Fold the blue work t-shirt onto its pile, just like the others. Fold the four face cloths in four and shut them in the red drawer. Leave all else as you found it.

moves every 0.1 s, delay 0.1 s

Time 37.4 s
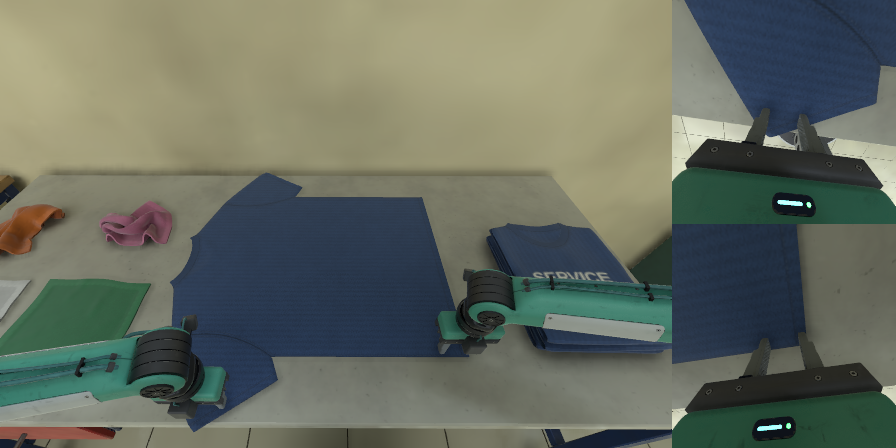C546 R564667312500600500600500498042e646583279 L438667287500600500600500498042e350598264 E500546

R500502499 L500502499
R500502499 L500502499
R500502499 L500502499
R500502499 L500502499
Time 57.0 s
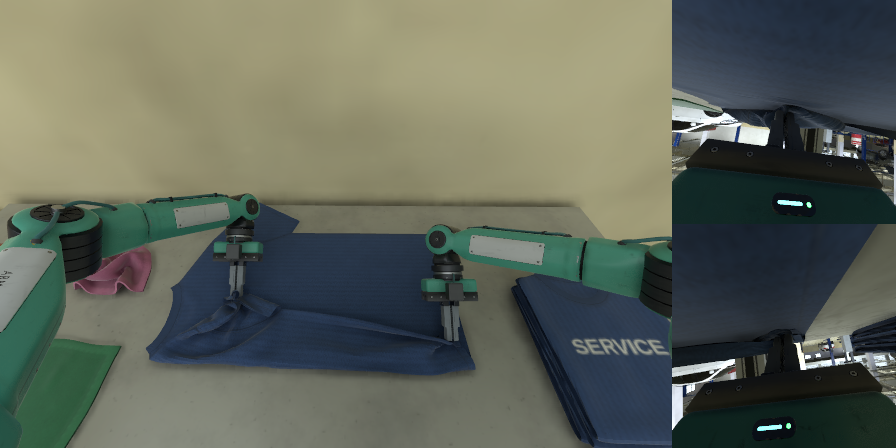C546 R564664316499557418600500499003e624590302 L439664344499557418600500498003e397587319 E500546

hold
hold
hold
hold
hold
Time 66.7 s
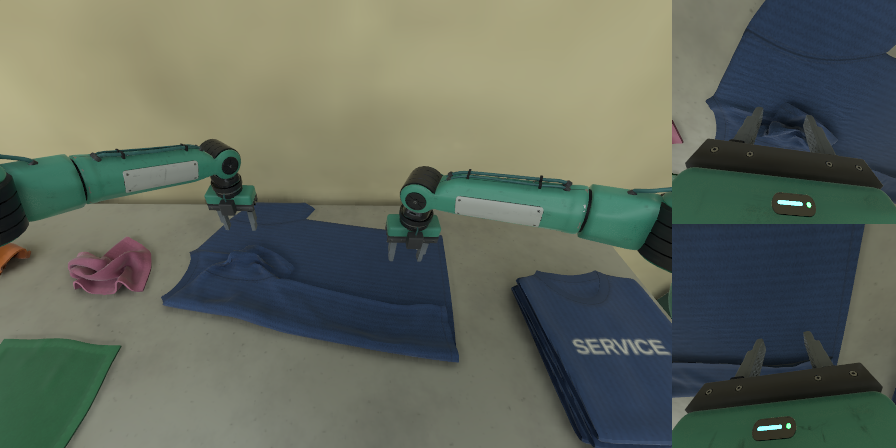C546 R538649360501600500600499495061e614575314 L436649388500600500600500495065e385565316 E500546

R451499490500502501504 L498500505500502500504
R453499491 L498500505
R455499491501502500505e464503515 L499500505500502500504
R456499491501502500500e463502514 L499500505500502500500
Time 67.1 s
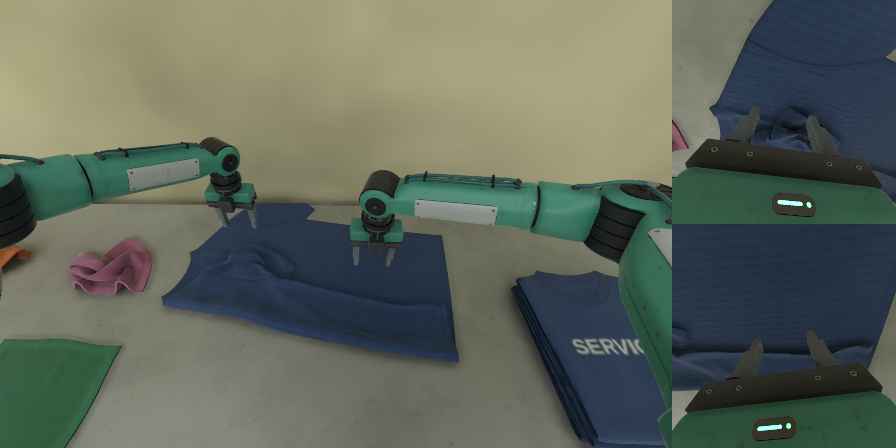C546 R518649357500600500600500492070e600577321 L435650391500600500600500493073e386566317 E500546

R457499492500502500504e463503512 L499500504500502500504
R459500492500502501500e464506510 L499500504500502500500
R460499492500502501504e466505508 L499500504501502500504
R461499492e465504507 L500501503
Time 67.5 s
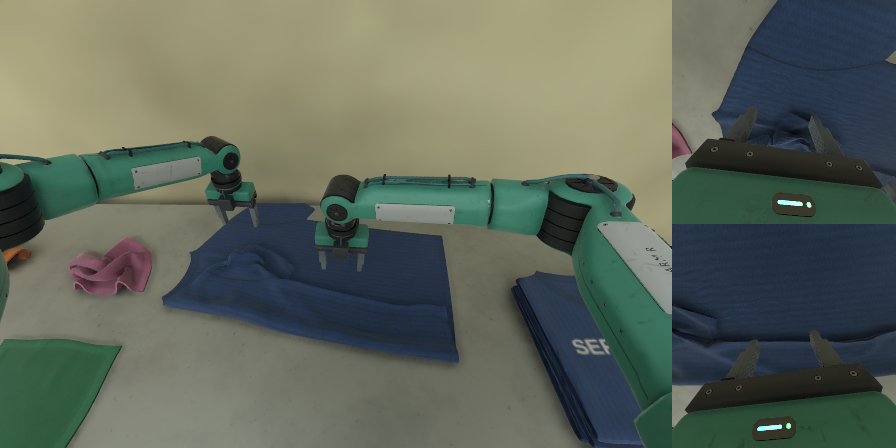C546 R502649354501600500599499490074e589578325 L434650393500600500599500490077e388566318 E500546

R463499493500502500504 L500501503500502500504
R464499494 L500501503
R465499494501502500505 L499501504500502500503
R467499495 L499501504
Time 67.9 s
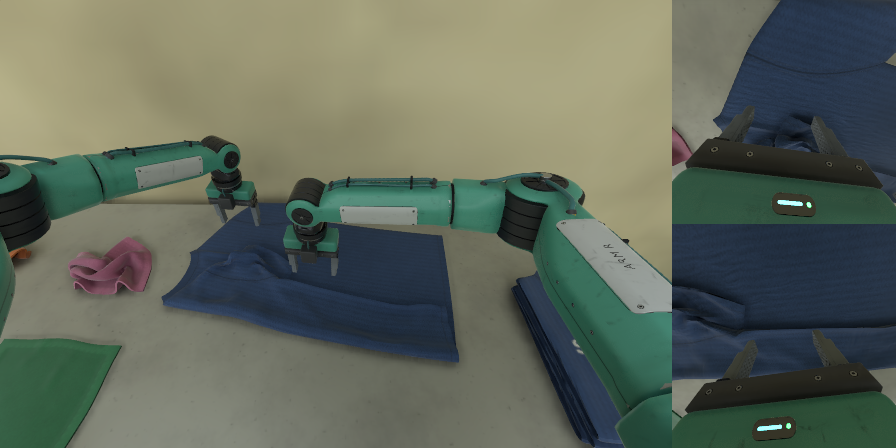C546 R484649352501600500599499487087e571580327 L434651395500600500599500487088e389567319 E500546

R468499495500502501504 L500501503500502500504
R470498495500502501500 L501501502500502500500
R471499495500502500504e470500499 L501502502500502500504
R472499496501502500500 L500502502
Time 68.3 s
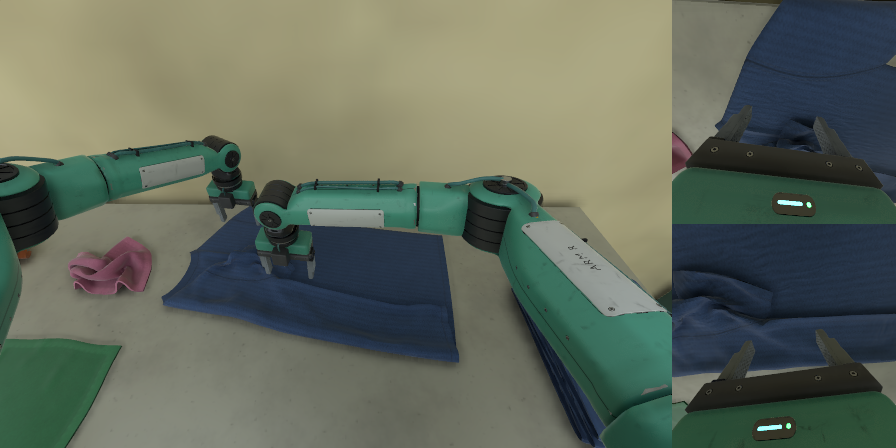C546 R471649350500600500599500484095e558581328 L434652397500600500599500485096e391569319 E500546

R473499497501502500505 L500502502500502500504
R474499497 L501502502
R476500497500501501500 L502503502501502501500
R477503498500501501500 L501506501
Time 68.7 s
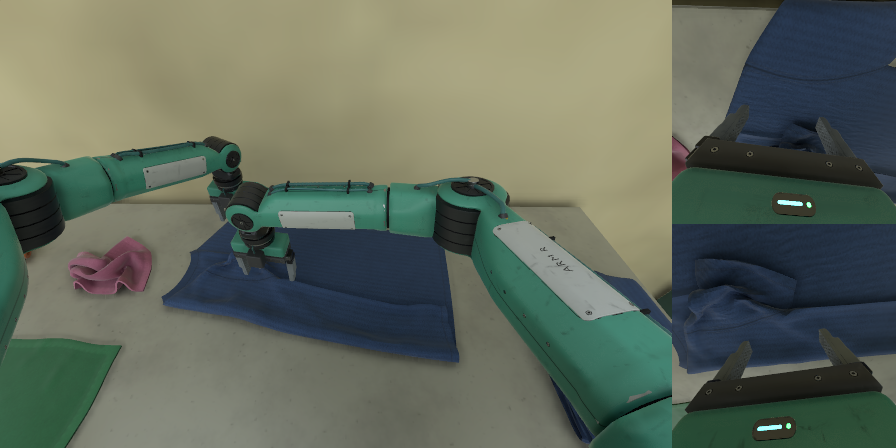C546 R460649349501600500598499482100e550581327 L434654398501600499598499482100e392569320 E500546

R479509498 L500509501500501500500
R480516498 L500513501
R482522498e475510491 L501517501e511510504
R483526498 L502520500
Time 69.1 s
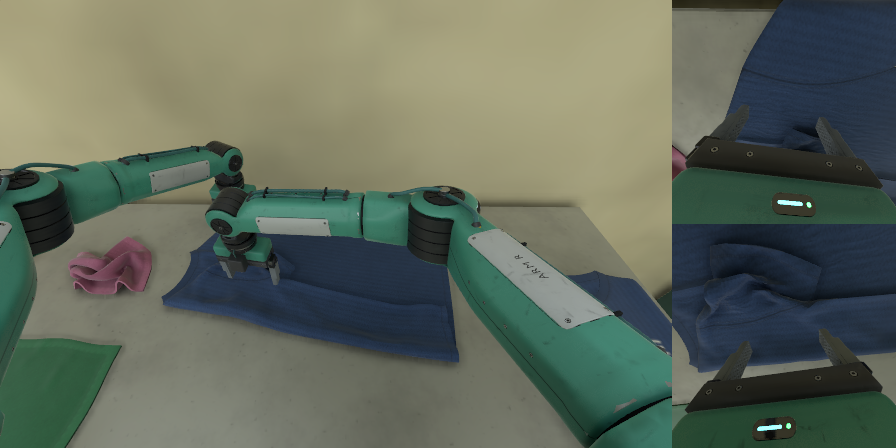C546 R450655349500600500598500481100e537585323 L434659399500600499598499481100e395573321 E500546

R485525499 L501518500
R492516499 L501511500
R498505499 L501504499
hold
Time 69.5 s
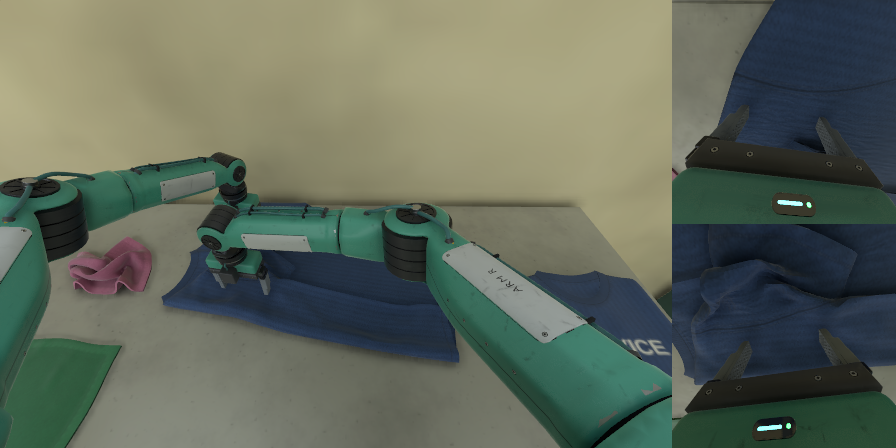C546 R445663349500600500598500481100e532589320 L434665400500600499598499481100e397576321 E500546

hold
hold
hold
L501497499
R501498499
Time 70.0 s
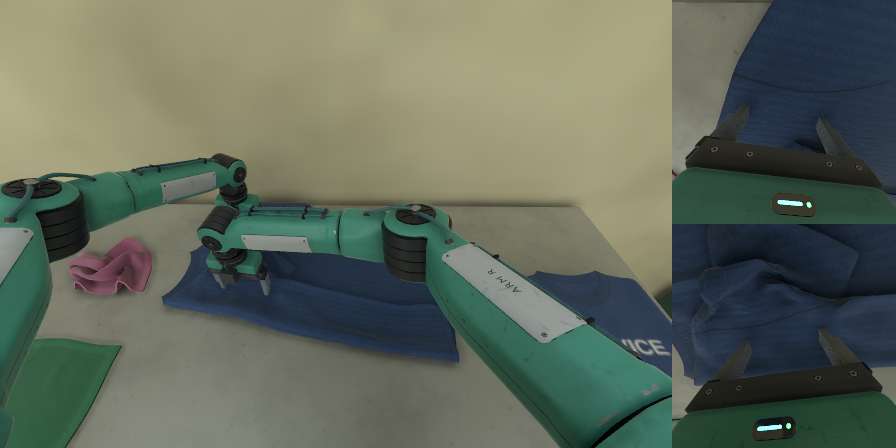C546 R445663349500600500598500481100e532589321 L434665400500600500598500481100e397576321 E500546

L502497498
hold
hold
hold
R501501499 L501501499
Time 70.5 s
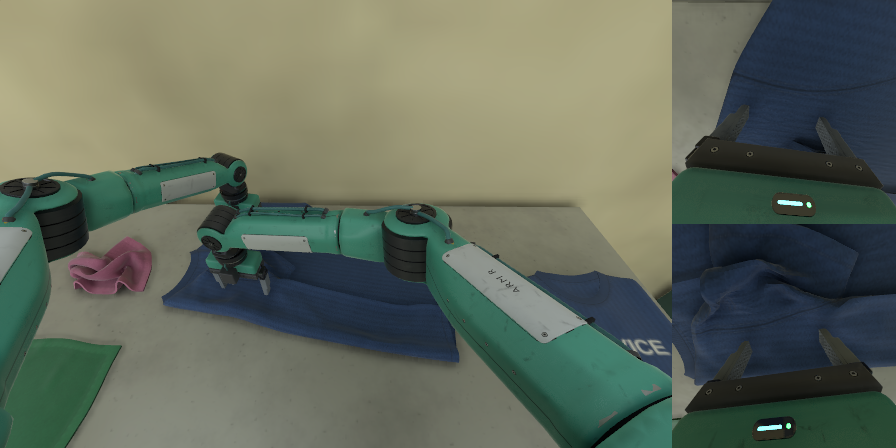C546 R445663349500600500598500481100e532589321 L434665399500600500598500481100e397576321 E500546

R501506499 L501504499
R501507499 L501506499
R501505499
L500501499
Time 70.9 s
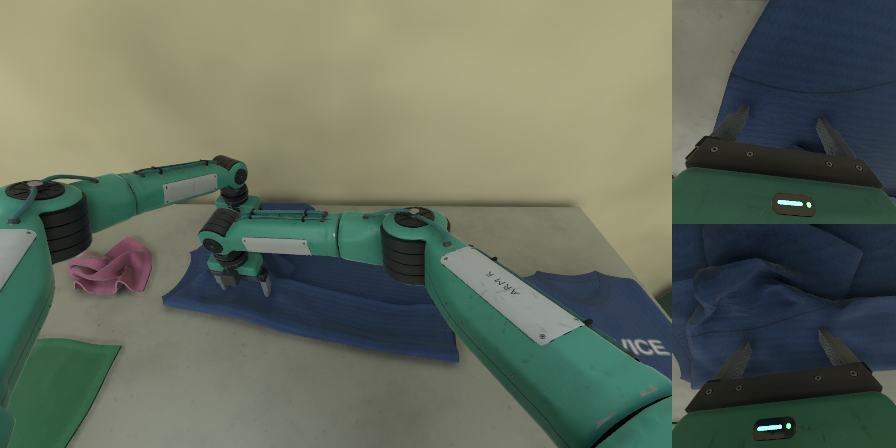C546 R445665349500600500598500481100e531590320 L434667400500600500598500481100e397577321 E500546

R501500499 L500501499
R501500499 L501502498
R501501499 L501502498
R501501499
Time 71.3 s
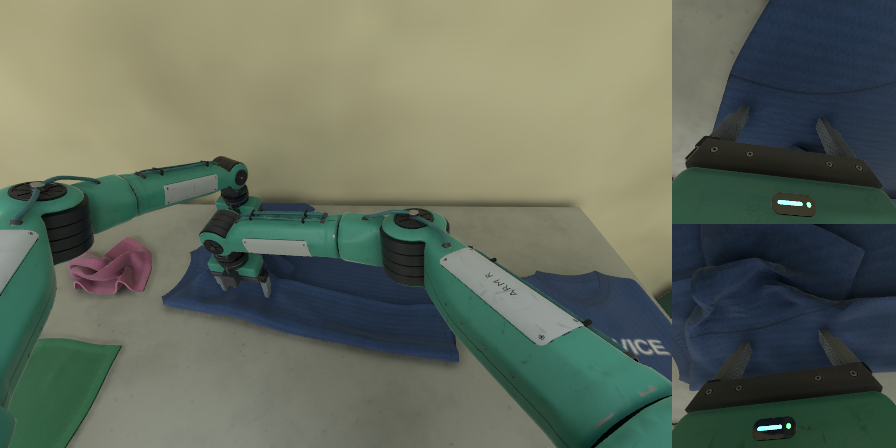C546 R445666349500600500598500481100e531591320 L434668400500600500598500481100e398577322 E500546

R501501499 L501501498
R501501499
hold
R501500497 L500501497500499500500
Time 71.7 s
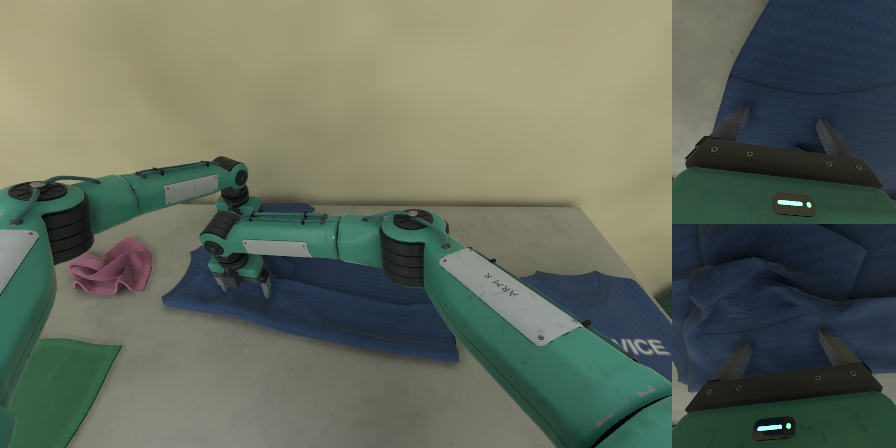C546 R445667349500600500598500481100e531591320 L434668400500600500598500481100e398577322 E500546

R501500494500499500500 L499501493
R500501490500498500500 L497501489500498500500
R500501486500498500500 L496501485
R500500484500498500500 L495501482500498500500
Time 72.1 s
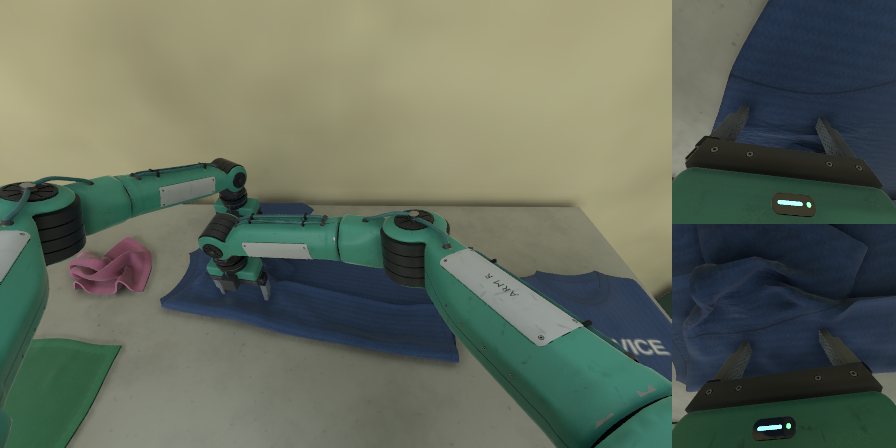C546 R444667347500600500598500483100e531591320 L433668397500600500599500483100e395577321 E500546

R500500483500498500500 L495501481500498500500
R500501482500497500500 L494501480500497500500
R500501480499497500500 L494501479500497500500
R500501480499497500500 L494501478499497500500
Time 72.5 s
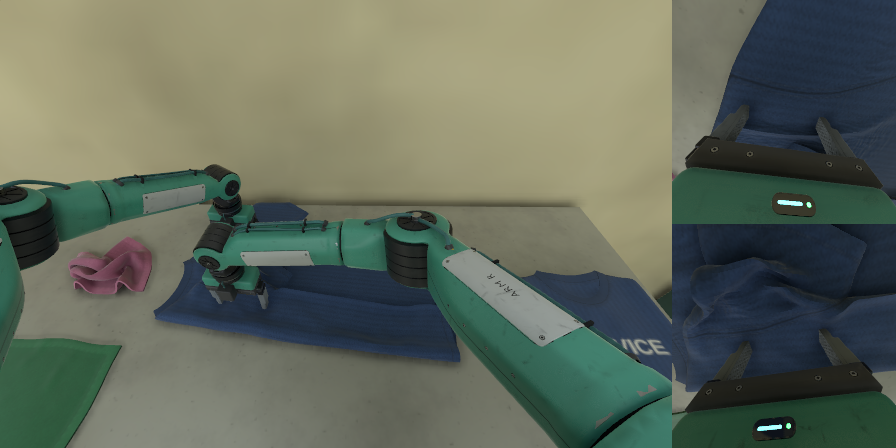C546 R444667339500600501599500487100e533592320 L430668389500600501599500487100e386575316 E500546

R500501479500497500500 L494501477499497500500
R500501479500497500500 L494501477499497500500
R500501479499497500500 L494501477500497500500
R500501479499497500500 L495501477500497500500
